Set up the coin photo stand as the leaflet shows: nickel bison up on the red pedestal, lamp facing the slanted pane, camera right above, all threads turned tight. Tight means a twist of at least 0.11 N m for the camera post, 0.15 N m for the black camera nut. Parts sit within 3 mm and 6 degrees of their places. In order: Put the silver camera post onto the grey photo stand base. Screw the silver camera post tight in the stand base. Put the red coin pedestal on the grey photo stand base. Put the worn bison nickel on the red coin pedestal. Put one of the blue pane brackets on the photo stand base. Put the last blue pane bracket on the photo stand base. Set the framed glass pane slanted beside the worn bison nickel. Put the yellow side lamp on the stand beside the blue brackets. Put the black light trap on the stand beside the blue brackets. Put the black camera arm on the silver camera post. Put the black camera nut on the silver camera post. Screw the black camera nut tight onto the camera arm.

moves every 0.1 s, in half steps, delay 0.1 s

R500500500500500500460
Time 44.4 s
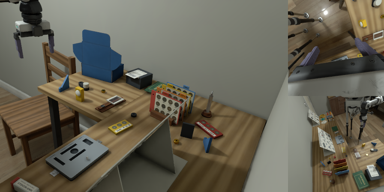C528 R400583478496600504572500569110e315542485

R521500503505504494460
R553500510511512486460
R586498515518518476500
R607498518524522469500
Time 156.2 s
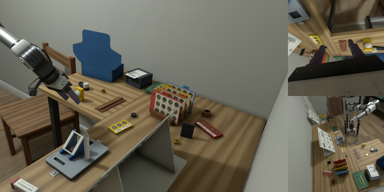C528 R438623464542585531421518559072e334550480

R471490620498488530500e492514504
R471494617490488533500e504504501
R474496614488490529500e513500500
R479504608492494519500e507512504
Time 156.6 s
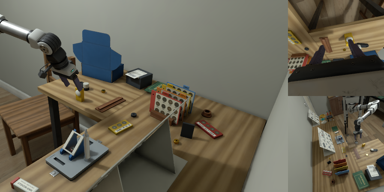C528 R432621489521593530415502552072e331551481

R485516601495496509500
R496538573497498503500
R505550541
R507536514
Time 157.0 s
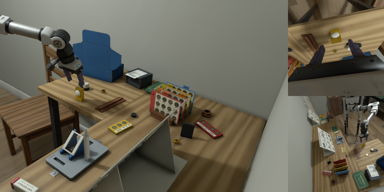C528 R429626507514595527413499550072e332555482

R503514503
R500500500
hold
R502504501500500500480
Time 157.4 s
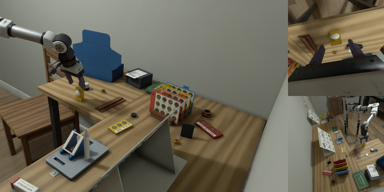C528 R430629508514595527413499550072e333558483

R505526507
R508550512500502500500
R510556513
R509544511
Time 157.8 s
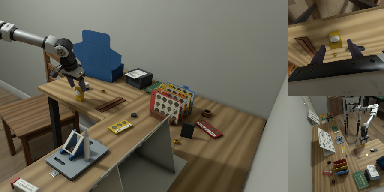C528 R431637510514595527414499551053e335563484

R505524507
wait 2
R500500500500500500460
R500500500500500500460
R500500500500500500460
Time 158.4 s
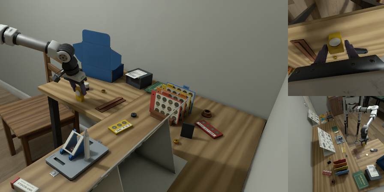C528 R432640511514595527414499551052e336564484

R500500500500500500460
R500500500500500500490
R500500500500500500490
R500498500500500500490
R500486500
